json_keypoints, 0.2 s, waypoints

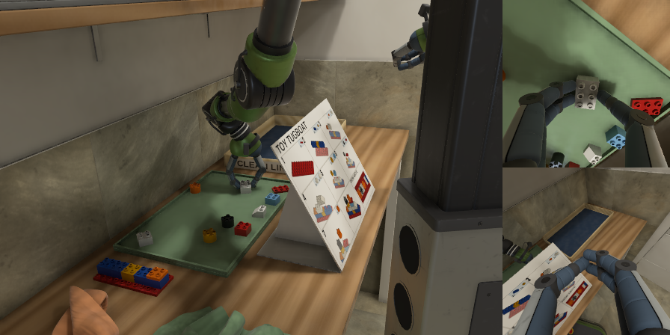R 480 -86 371, 79 26 -56, 27 -96 -6, 0, tips 0 -4 145, 12 4 146, -12 5 146. L 562 314 33, 0 5 -100, -1 -100 -5, 29, tips 0 24 146, 12 -23 147, -12 -23 146. Base. Camera -579 347 544, 93 -4 -38, -6 -100 -4
{"right": {"points": [385.3, -117.9, 438.3, 476.8, -76.8, 371.7, 482.3, -96.0, 370.4], "thumb": [0.0, -4.0, 144.6], "index": [11.5, 4.4, 146.2], "middle": [-11.5, 5.1, 146.0]}, "left": {"points": [561.8, 308.0, 152.4, 561.8, 289.1, 31.4, 562.1, 338.3, 33.7], "thumb": [0.0, 23.5, 145.7], "index": [11.5, -22.6, 147.0], "middle": [-11.5, -23.1, 146.5]}, "base": [0.0, 0.0, 0.000]}

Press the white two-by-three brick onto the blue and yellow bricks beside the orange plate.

{"right": {"points": [385.6, -117.8, 438.2, 477.1, -76.8, 371.5, 482.6, -96.0, 370.3], "thumb": [0.0, -2.8, 144.2], "index": [11.5, 4.0, 146.1], "middle": [-11.5, 3.7, 145.8]}, "left": {"points": [561.7, 307.3, 153.6, 561.7, 296.3, 32.9, 561.9, 329.9, 34.5], "thumb": [0.0, 18.5, 143.7], "index": [11.5, -18.6, 145.0], "middle": [-11.5, -20.4, 146.3]}, "base": [-0.1, 0.0, 0.000]}
